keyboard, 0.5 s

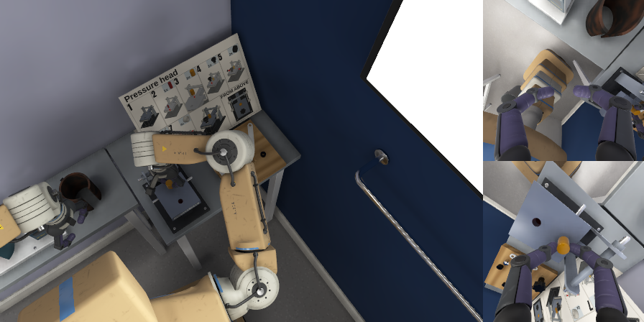R -220 1135 440, 1 100 0, -94 1 35, 15, tips 0 -16 146, 0 15 146. L -438 1055 276, 0 100 0, 35 0 94, 27, tips 0 22 130, 0 -21 131. Base. Camera 2080, 0 91 41, 100 0 0

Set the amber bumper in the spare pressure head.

R> s1 e46 x15 thumb 0 1 0 index 0 -1 0
